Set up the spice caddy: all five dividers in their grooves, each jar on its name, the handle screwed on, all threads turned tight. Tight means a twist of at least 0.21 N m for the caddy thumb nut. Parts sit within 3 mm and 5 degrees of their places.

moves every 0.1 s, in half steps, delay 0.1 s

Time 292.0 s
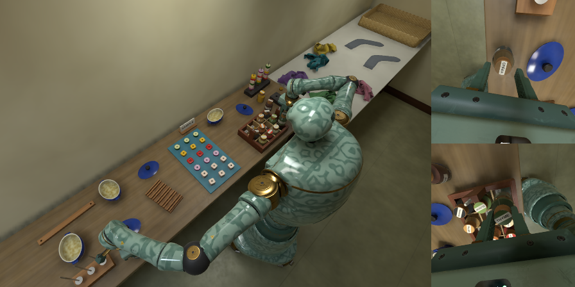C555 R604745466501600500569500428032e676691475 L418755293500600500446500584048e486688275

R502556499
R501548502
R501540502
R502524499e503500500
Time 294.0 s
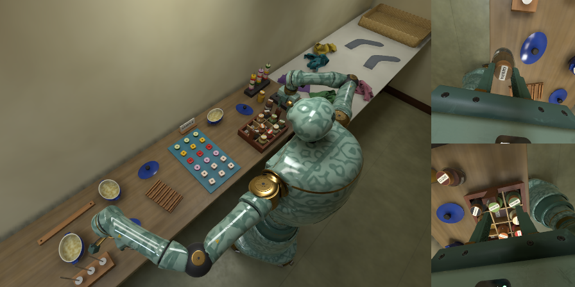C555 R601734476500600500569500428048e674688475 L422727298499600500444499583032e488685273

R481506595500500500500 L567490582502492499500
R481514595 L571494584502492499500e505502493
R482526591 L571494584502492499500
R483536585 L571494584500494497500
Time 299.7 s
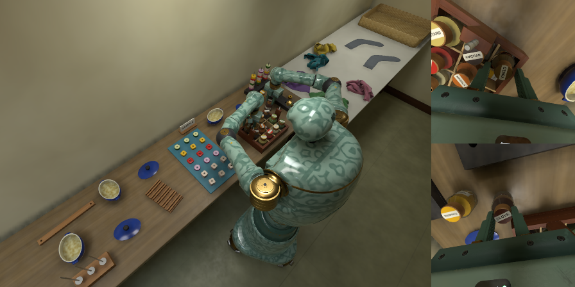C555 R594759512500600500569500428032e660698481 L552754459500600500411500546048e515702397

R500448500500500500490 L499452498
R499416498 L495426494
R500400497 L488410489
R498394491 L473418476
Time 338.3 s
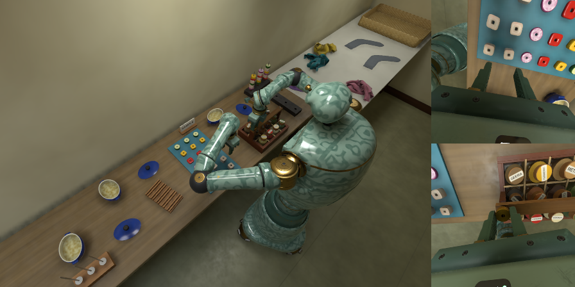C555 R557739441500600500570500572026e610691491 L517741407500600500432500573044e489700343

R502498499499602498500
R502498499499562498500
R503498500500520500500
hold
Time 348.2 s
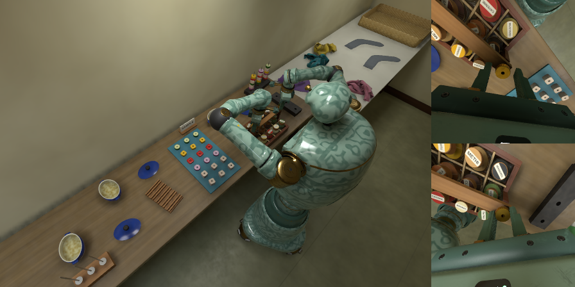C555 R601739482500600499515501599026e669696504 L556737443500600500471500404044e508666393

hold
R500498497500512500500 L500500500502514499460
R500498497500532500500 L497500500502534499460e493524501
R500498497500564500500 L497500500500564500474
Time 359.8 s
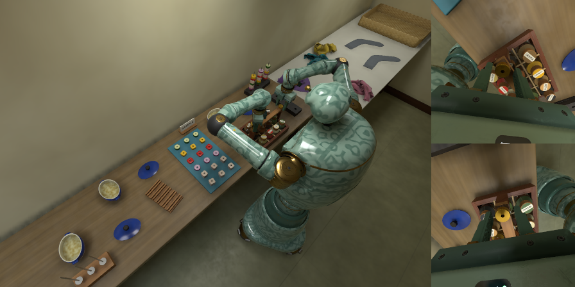C555 R601739482501600499580499440041e670685504 L557737443501600500487500599041e506672393

R502500499500394500500 L502498499498394501500
R500500500502394499500 L500498497500394500500
R500500500501392502500 L499498498501392502500
R502498499501392502500 L499500498500392503500
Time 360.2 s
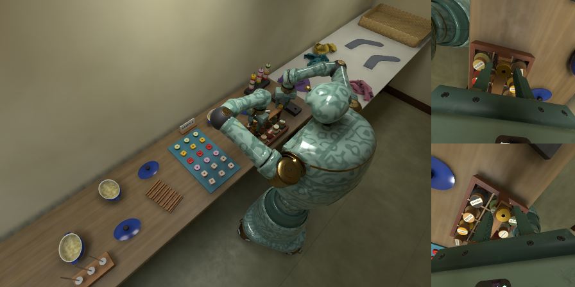C555 R601739482501600500599499516041e669690505 L557737443501600500419500558041e510662393

R502498499500394500500 L500500500498394501500
R500500500500394500500 L500498500500394500500
R499500498500394500500 L499498498500394500500
R500498497501394502500 L499498498500402500500
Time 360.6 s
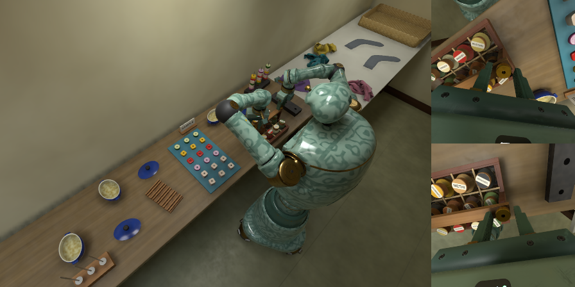C555 R601739482500600500564500577041e669693505 L557737444500600500400500490041e514655393

R500498500501394502500 L499498498501440502500
R500500500500394500500 L502500499500480500500
R500500500500394500500
R500500500500400500500
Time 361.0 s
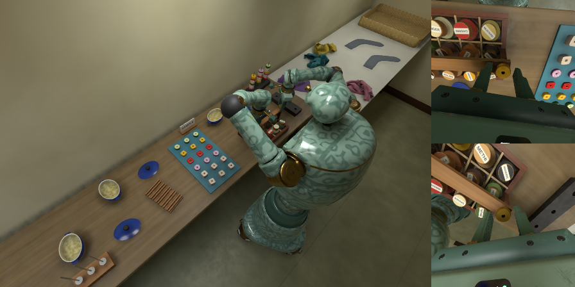C555 R601739482500600500488500599041e668698504 L557737443500600500416500446041e518649393

R502500499500438500500
hold
L499498498
hold
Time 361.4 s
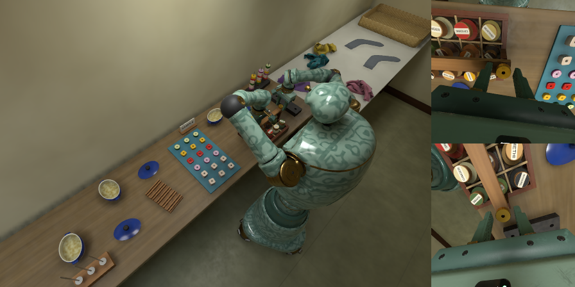C555 R601739482500600499443500582041e668701504 L557737444501600500416501446041e518649393

R499498498500502500460 L500498500500502500460
R500498497500514500500 L502500499500514500500
R502500499500532500500 L502500499500530500500
R502500499500562500500 L502500499500562500500
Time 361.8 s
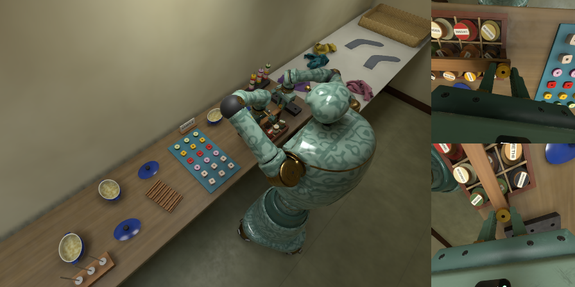C555 R601739482500600499450500587027e668700504 L557737444500600500412501453027e517651393

R502500499500592500500 L502500499500592500500
R502500499500604500500 L502500499502604499500
R502500499500606500500 L502500499500606497500
R500500497499606498500 L502500499500606497500
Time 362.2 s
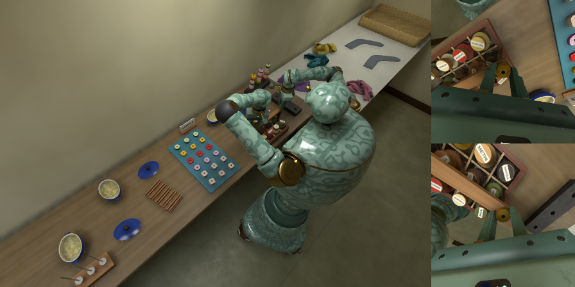C555 R601739482499600500516500599027e669695504 L556737444500600500402500519027e511660393

R500500497499606498500 L502500499500606497500
R500500497500606500500 L503500500500604497500
R500500497500608500500 L503500500500604497500
R500500497499606498500 L503498500500606497500
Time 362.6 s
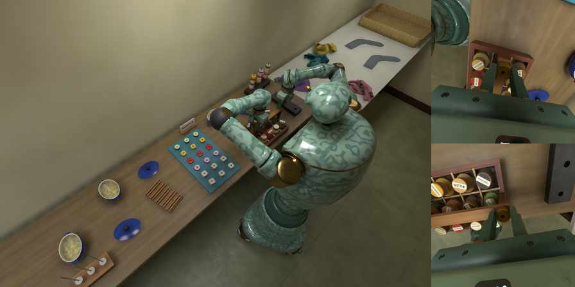C555 R601739482500600500583500556027e669690505 L556737443500600500446500584027e507670393

R500500497500606500500 L501498502500606497500
R499500496500606500500 L501498502500606497500
R499498496498606501500 L502498503502606499500
R499498496498608501500 L502498503502606499500
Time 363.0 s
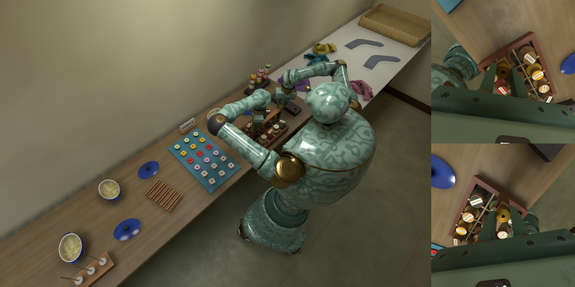C555 R601739482501600501599499489027e669687505 L556737443500600499513501599027e505677393

R499498496498606501500 L502498503502606499500
R499498496498606501500 L502498503502606499500
R499498496498606501500 L504496505502604499500
R499498496498606501500 L505496503500604497500
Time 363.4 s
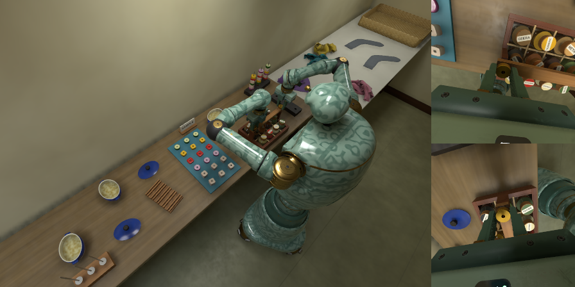C555 R601739482501600500551500414027e670681504 L556738443499600499586501550026e504687394

R498498497498606501500 L505496503500606497500e505548503
R498498497498606501500 L507496505503606498500
R498498497498606501500 L507496505503604498500
R498498497498606501500 L508496504502606496500
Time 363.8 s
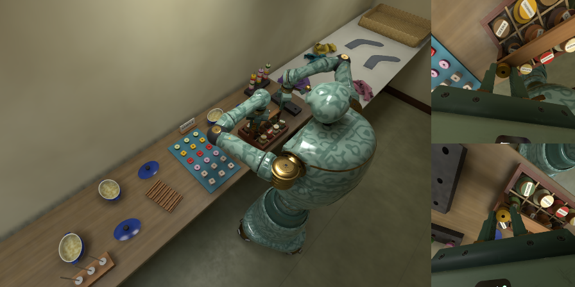C555 R601739482501600500483500401027e670678504 L556738443499600499598501482026e505695394

R498498497498606501500 L508496504502598496500e512544506
R498498497498606501500 L508494504502562496500e509530505
R498498497498606501500 Le505512503
R498498497498606501500
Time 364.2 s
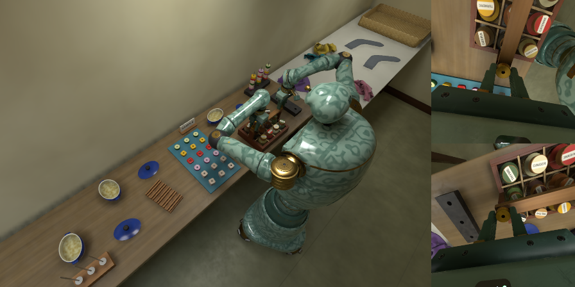C555 R601739482501600499417500445027e670674503 L555738443499600499567500425026e507702395

R498498497498598501500
R498498497498560501500
R498498497498520501500
hold
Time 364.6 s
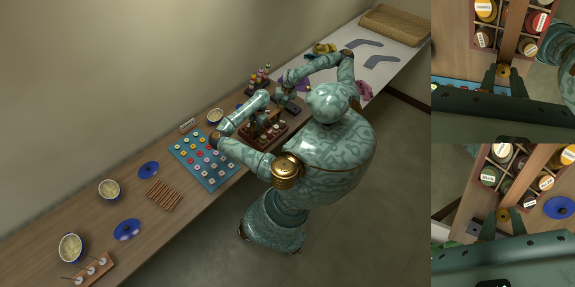C555 R601739482500600499400500509027e669670502 L555738443499600499565500424026e507703395

hold
R498498497501486502514 L508494504502486499515
R498498497501468502500 L508496504502468499500
R498498497498436501500 L507496502502436499500
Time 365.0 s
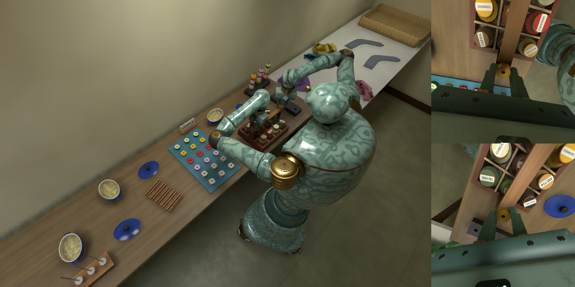C555 R601739482500600500400500506027e669670502 L556738443499600500568501427031e507702395

R502500499498406501500 L503500498502408499500
R502498499500396500500 L499498498500398500500
R500498500500394500500 L500498500499396498500e495464497
R500500500500394500500 L500500500500396500500
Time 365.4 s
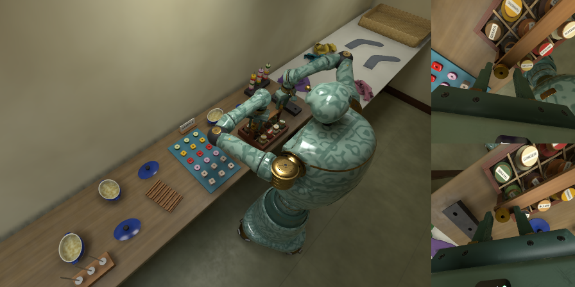C555 R601739481500600499416500446041e670674503 L556737443499600500598501480041e505694395

R502500499500394500500 L500500497500396500500
R502500499501394502500 L500498497500396500500
R500498500501394502500 L502498499500398500500
R500498500500394500500 L500500500498396501500
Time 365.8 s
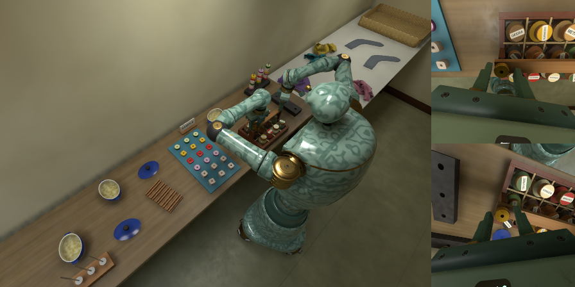C555 R601739481500600499491499400041e670679504 L556737443500600500577500564041e505683394

R500500500500394500500 L499500498498396501500
R500500500500394500500 L500498497500396500500
R502498499501396502500 L500498497500398500500
R502498499501394502500 L499500498498396501500
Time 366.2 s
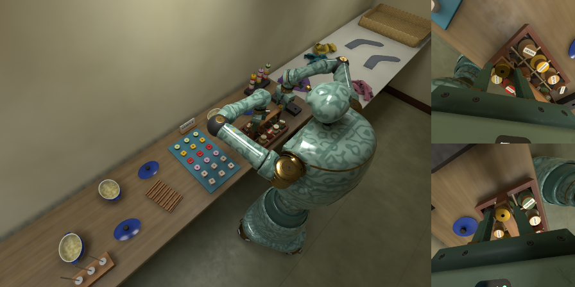C555 R601739482501600499558499419041e670682504 L557737443500600500518500598041e505676393

R502500499500394500500 L500500500498396501500e510464500
R500500500500394500500 L500498500501396502500
R500500500501394502500 L499498498501396502500
R502498499501394502500 L500498497500396500500
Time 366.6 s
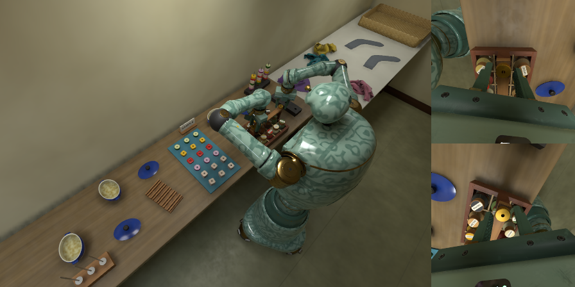C555 R601739482501600499600499496041e670688505 L556737444500600500434500575041e508665393

R502500499502394499500 L502498499500396500500
R500500500500396500500 L500500500498398501500
R500500500500396500500 L499500498498398501500
R502500499501394502500 L499498498500396500500
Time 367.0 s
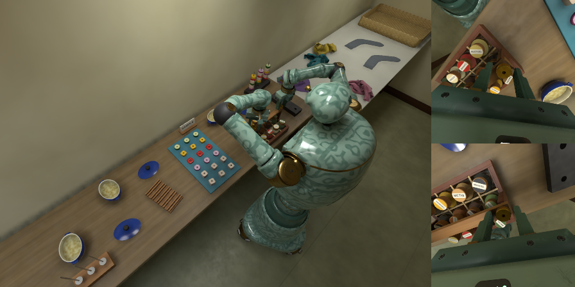C555 R601739482501600499572500570041e669693505 L556738444500600500400500505041e513655393

R500498497501394502500 L499498498500396500500
R499498498500394500500 L500500497501396502500
R500500500500394500500 L499500498500404503500
R502500499500394500500 L500498500500440500500
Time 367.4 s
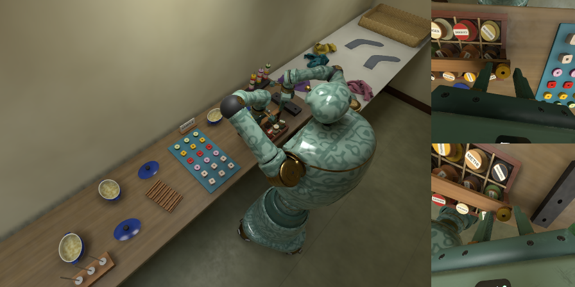C555 R601739481500600500499500600041e668698504 L556738443500600501426500433041e521646393

R502500499500402500500 L500498500500480500500
R499500498500440500500
R500500500500480500500
L502498499
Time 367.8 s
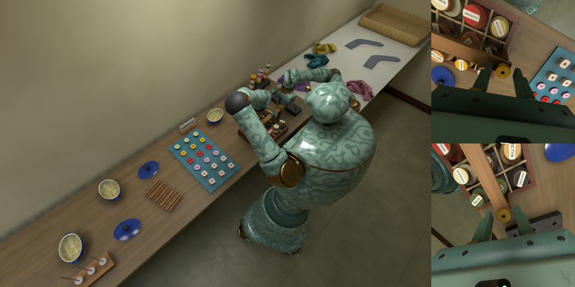C555 R601739481500600499446500584041e668701504 L556737444500600500439500421041e521645393

R502498499500500500500
hold
hold
R500502500500514500460 L500500500500514500460
R500502500500532500500 L501502502500532500500
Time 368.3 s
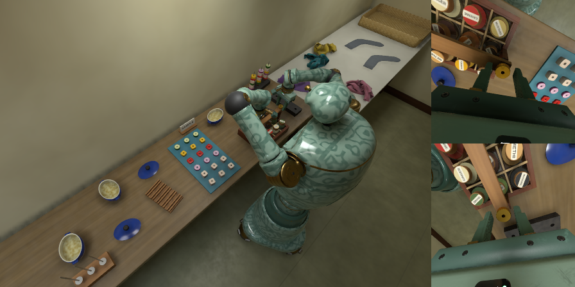C555 R601739481500600499445500584039e668701504 L556737443500600500438500422041e521646393

R499500498500564500500 L503502500502562499500
R500500500500592500500 L502502499500588497500
R499500498500604500500 L503502500499600498500
R500500500500606500500 L503502500499604498500
